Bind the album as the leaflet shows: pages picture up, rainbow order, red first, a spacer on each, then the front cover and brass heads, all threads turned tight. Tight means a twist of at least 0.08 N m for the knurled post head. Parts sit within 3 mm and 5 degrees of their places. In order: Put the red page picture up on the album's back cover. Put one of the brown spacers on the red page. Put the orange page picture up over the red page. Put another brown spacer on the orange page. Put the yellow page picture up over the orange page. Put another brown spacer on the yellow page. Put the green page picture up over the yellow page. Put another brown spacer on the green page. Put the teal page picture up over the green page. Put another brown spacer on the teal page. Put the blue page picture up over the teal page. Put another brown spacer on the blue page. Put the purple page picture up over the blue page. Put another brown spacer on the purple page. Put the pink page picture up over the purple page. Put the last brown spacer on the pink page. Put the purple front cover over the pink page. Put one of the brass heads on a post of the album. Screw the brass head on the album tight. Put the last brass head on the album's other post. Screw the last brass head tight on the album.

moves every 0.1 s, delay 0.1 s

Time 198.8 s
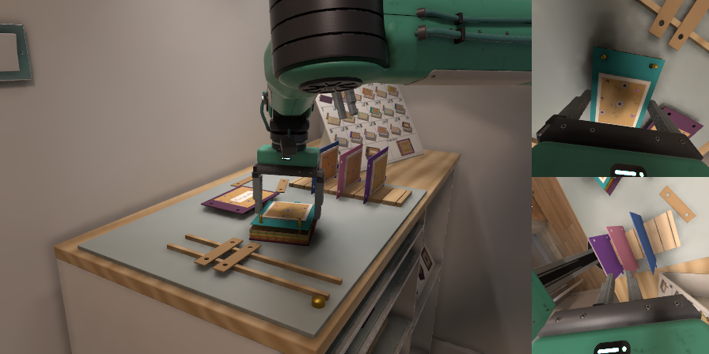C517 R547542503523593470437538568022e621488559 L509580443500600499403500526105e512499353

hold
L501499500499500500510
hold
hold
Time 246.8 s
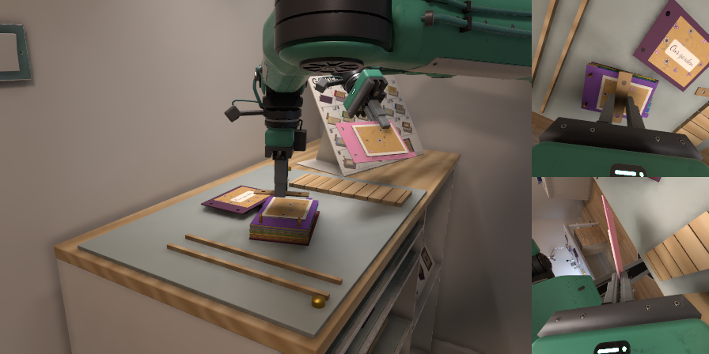C517 R563545477529562427474578557004e628510565 L506569442499600500519500598021e513494350

R501499499 L503498494499503500500
R502499500
L501499499
hold
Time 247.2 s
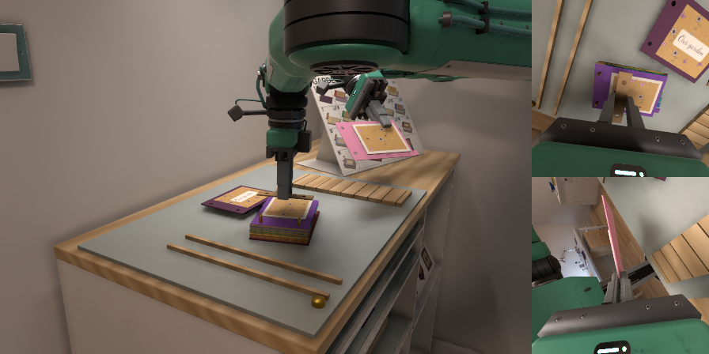C517 R563545476528558424477581554004e629512566 L507568438499600499525501597021e514494347

L502499500
hold
hold
hold
hold
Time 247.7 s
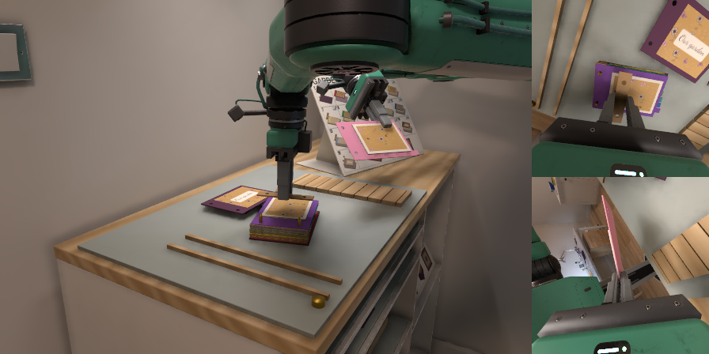C517 R563545476528558424477581554004e629512566 L507568438499600499525501597021e514494347

hold
L501499501
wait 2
L502498500
hold
L501499499
L499500492
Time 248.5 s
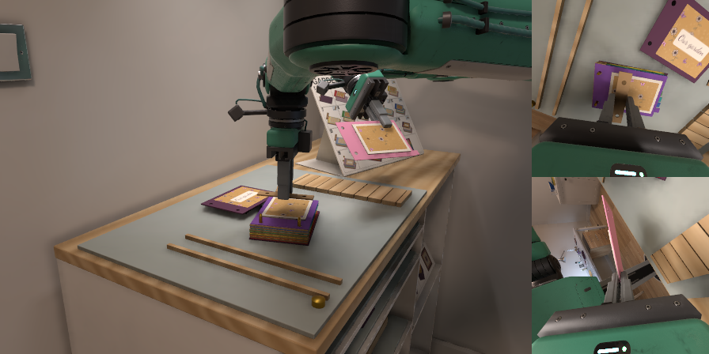C517 R563545476528558424477581554004e629512566 L507568438499600499525501597021e514494347

L497500484501500499500
R502499500 L496501475e510502478
L495503471e511503478
L497506481e507503486
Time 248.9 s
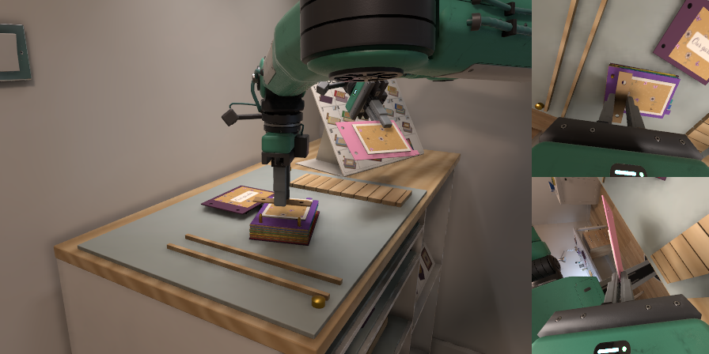C517 R563544476528558424477581554004e629511566 L505569430500600501525499597021e517495340

L499510492
L500510499
L501509500
L502509500
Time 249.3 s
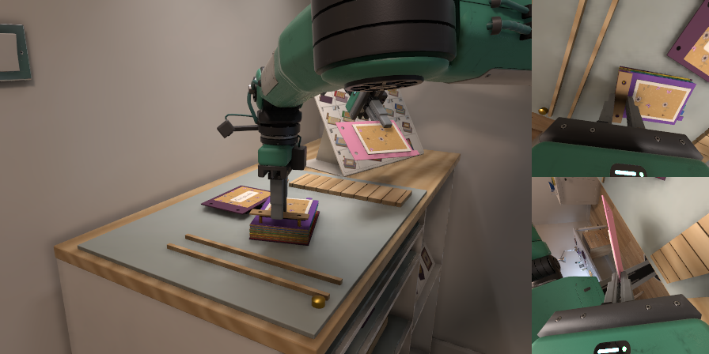C517 R563545477528558424477581554004e629512566 L504573427500600500525500597021e519497337

L502509499
L501505500
L501501500
hold
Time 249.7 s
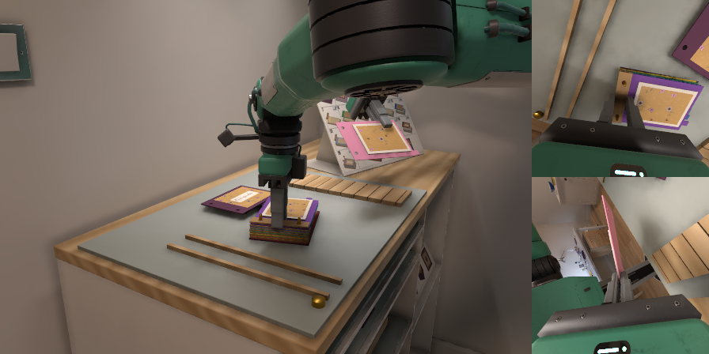C517 R563545476528558424477581554004e629511566 L504577426500600500525500597021e519498337

hold
L502499500500500500510
L501499501500500500506
hold
hold
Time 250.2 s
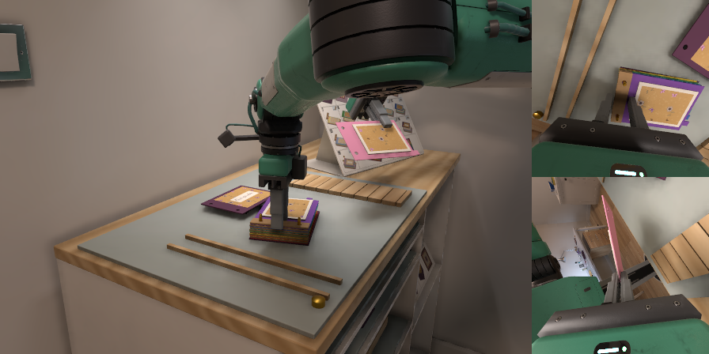C517 R563545476528558424477581554004e629511566 L504577426501600500525500597027e519498337

L502497500
L502491500
L501485500
L501483500
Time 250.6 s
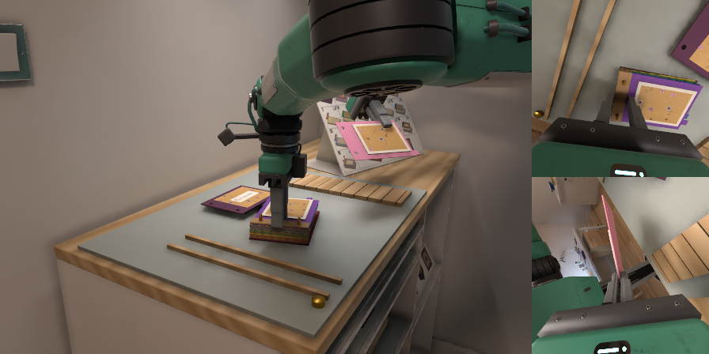C517 R563545476528558424477581554004e629511566 L504575426501600500525500597027e519498337

L502485500
L502492500
L501497500
hold
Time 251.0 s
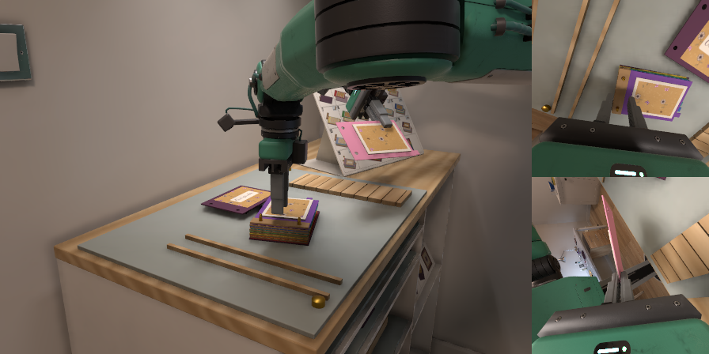C517 R563545476528558424477581554004e629511566 L504570426500600500525499597027e520497336

hold
R502498498497502499500 L505490502500500500540
R503497495494504498500 L509479505500499500540
R503495492491506497500 L515466509500498500540e498487506
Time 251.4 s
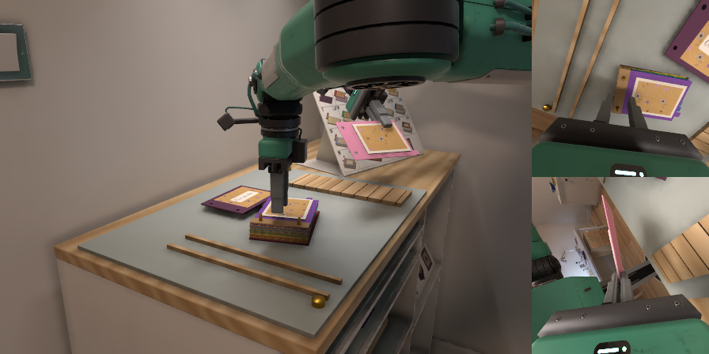C517 R563544476527557423478582553004e630512566 L505569427501600500525500597037e520496336

R503493489488508497500 L519457511500497500540
R504493487486509496500 L522452513500496500534
R504493487485510496500 L524453514500496500500
R503493487485510497500 L526456516500497500500
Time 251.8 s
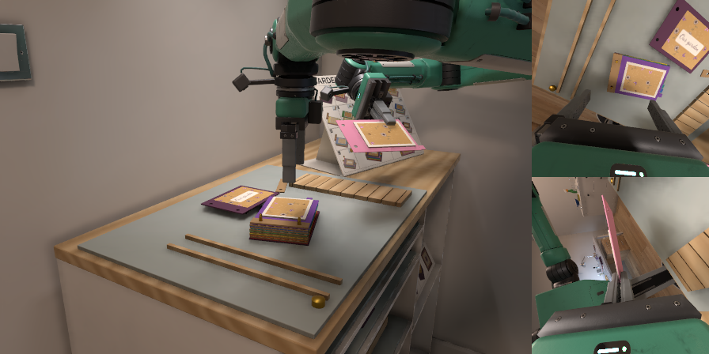C517 R564542471520542411488591540004e634520568 L512552431500600501521499598110e519491338

R503493489485510498500 L529459517500496500500e495477519
R503492489485509498500 L533461520500496500500e494475524
R503492489485509498500 L536464522500497500500
R502493490486509498500 L539469523499497499500
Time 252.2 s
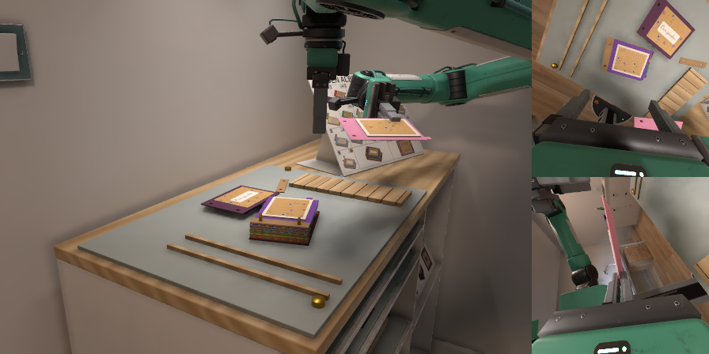C517 R565539466508520402496598520004e641531568 L524533438500600501515499599110e517481345

R502494491488508499500 L540473524500496499500
R503496494491506499500 L542484525500496500500e495477536
R502497496495504499500 L543497525500496500500e496479539
R502498498497501500500 L539512523500497500500e495488538
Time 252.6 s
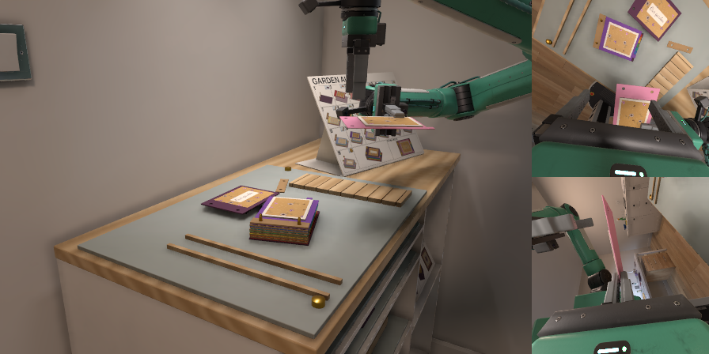C517 R565537462497502400500600502004e646540567 L541523448499600500510500600110e515472359

L532521519500497500500
R501500500500500500500 L522519512
L513511506501499499500
L506505503
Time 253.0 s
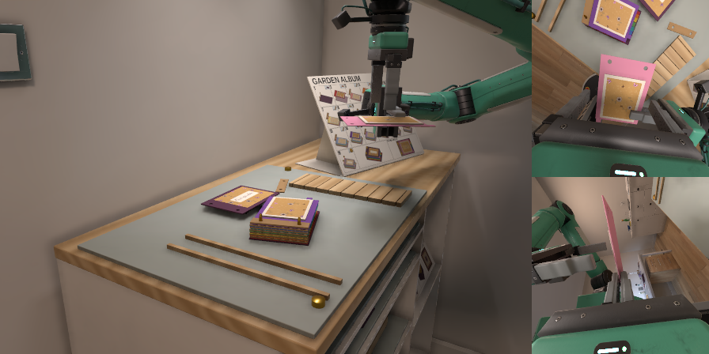C517 R565537462496500400500600500004e647542567 L555530456499600499505501600110e513468373

L503502501
R501499499
hold
hold
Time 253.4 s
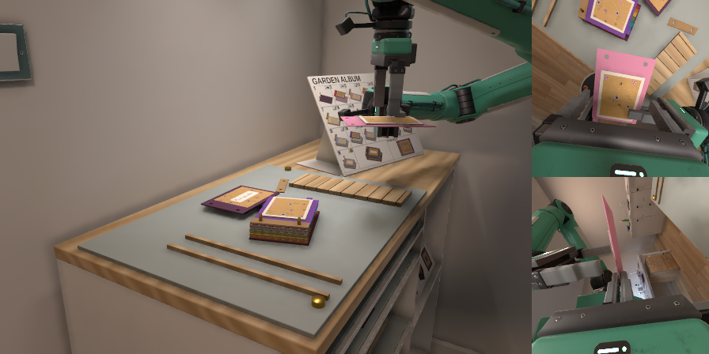C517 R565537462496500400500600500004e647542567 L557531457500600500505500600110e513469375

R501499500
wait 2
L502503499
L503507498
L503509498
L502510498500501501500
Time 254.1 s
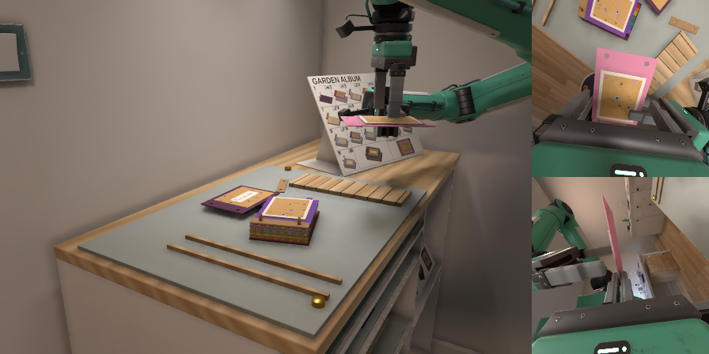C517 R565537462496500400500600500004e647542567 L557533457500600500505500600110e513470375

L501509499
L501506500
L501503500
hold
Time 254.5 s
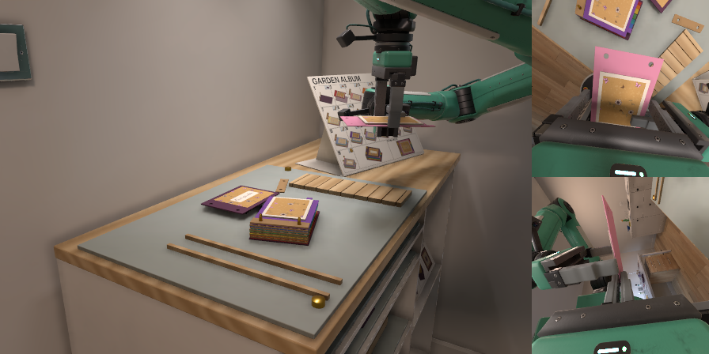C517 R565537462496500400500600500004e647542567 L557537456499600500506500600110e512471376

hold
hold
L501499500500500500489
hold
hold
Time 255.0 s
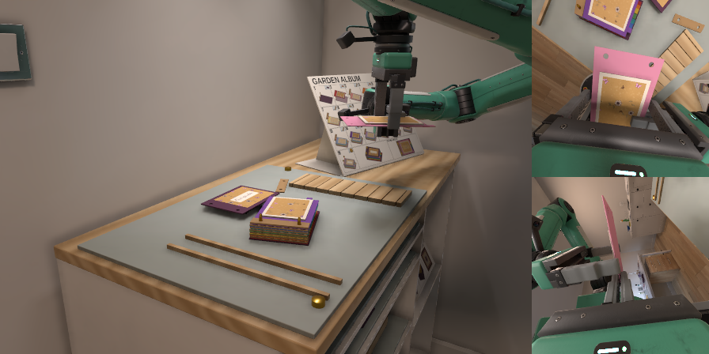C517 R565537462496500400500600500004e647542567 L557537456499600500506500600107e512472376

hold
hold
L501499499500500500493
L501499499500500500504
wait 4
R501499500500500500518
hold
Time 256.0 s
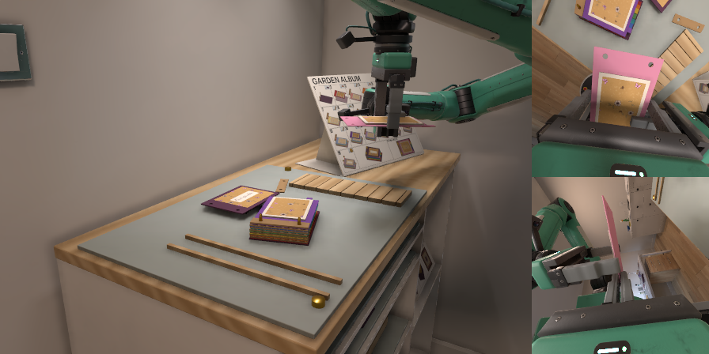C517 R565536462496500400500600500004e647542567 L557537456500600500506500600104e512472375

hold
hold
R502499503 L501499495
R502499510 L501499487e501501486
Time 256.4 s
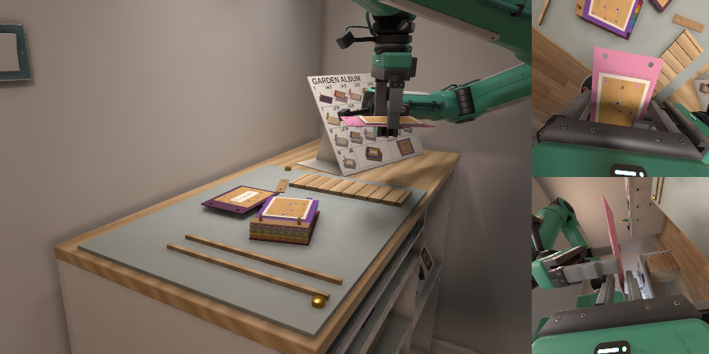C517 R565536462496500400500600500022e647542567 L557537456500600500506500600104e512472375

R505499516 L497502482501496500500e503502479
R510499520 L491506483500491500500
R516499514 L485510489499487500500
R522500498 L482513496500484500500
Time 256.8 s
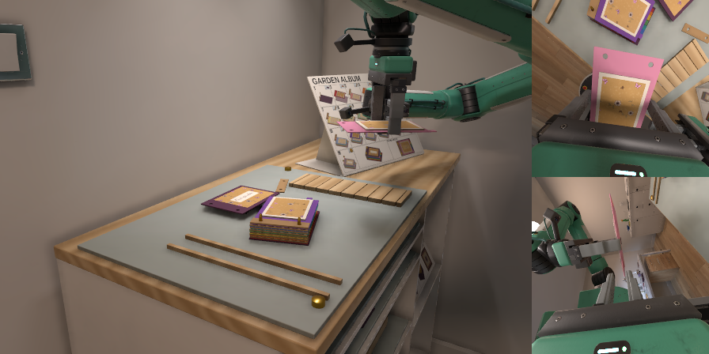C517 R568536469495500400500600500022e651541569 L554539449500600501497499600104e513473367

R523500489 L480514499500482500500
R517499490 L479513499500482501500
R510499494 L480513499500482501500
L480513500500482500500
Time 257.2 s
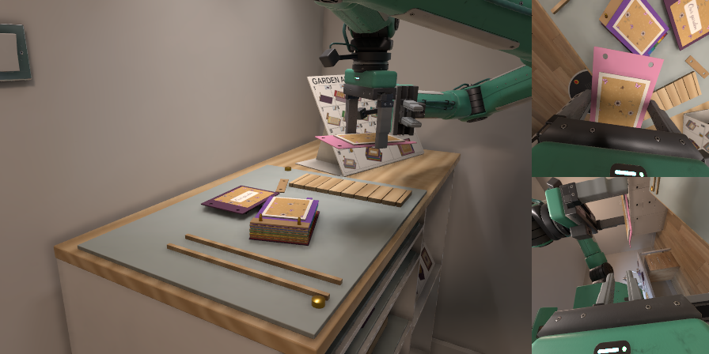C517 R576536466495500400500600500022e657542571 L544546449500600501470499595104e512478363

L480513501500482500500e499506497
L480514500500482500500e500504498
L480513500500482500500
L480513500500482501500
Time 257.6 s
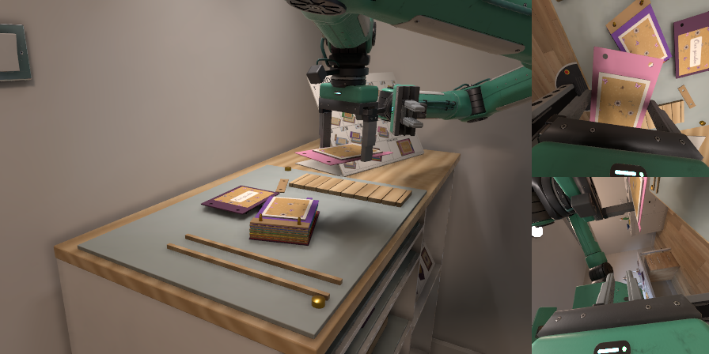C517 R576537466495500400500600500022e658542571 L535552449500600500445500583104e512480360

L480513500500482501500
L480513500500482500500
L480513500500482500500
L480513500500482501500
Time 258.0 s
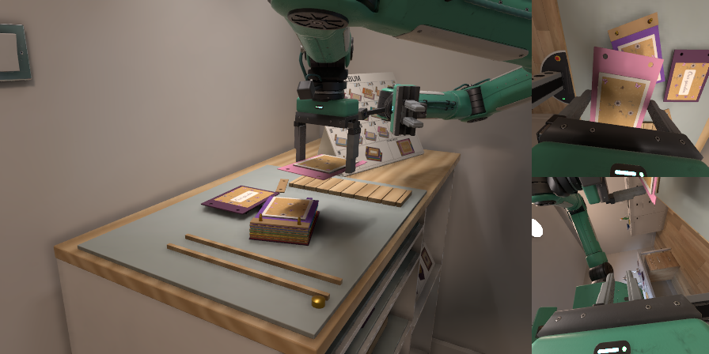C517 R576537466496500400500600500022e657542571 L526558450500600500424500565104e512484359

L480513499500482501500e499503501
Re499497501 L480513499500482500500
L481512500500483500500
L483512500500485500500
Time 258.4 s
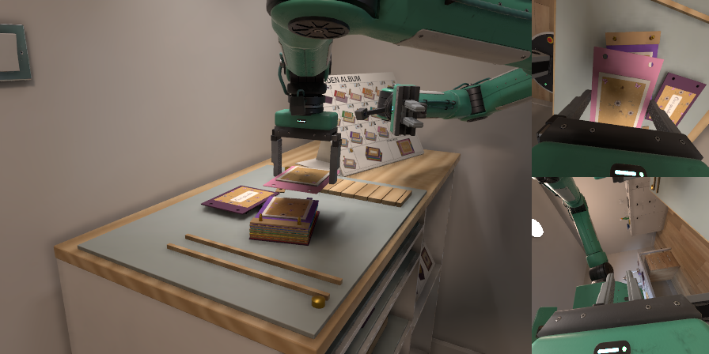C517 R576536466496500400500600500022e657541571 L516564450500600500409500541104e511486359

L487509500501488501500
L492505500500492501500
L496502500500496500500
L499500501500498500500
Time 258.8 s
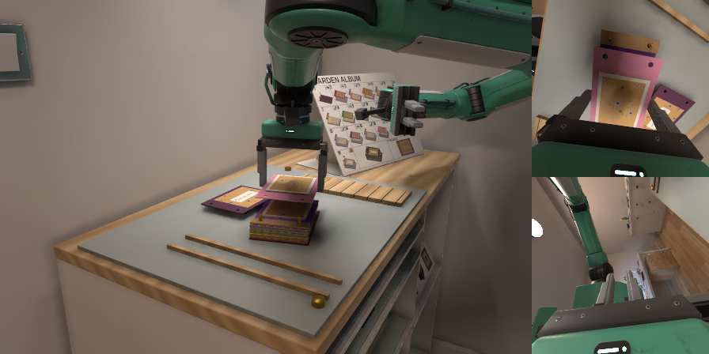C517 R576537466496500400500600500022e657541571 L511568450500600500404500526104e511488360

hold
hold
hold
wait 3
L499501491
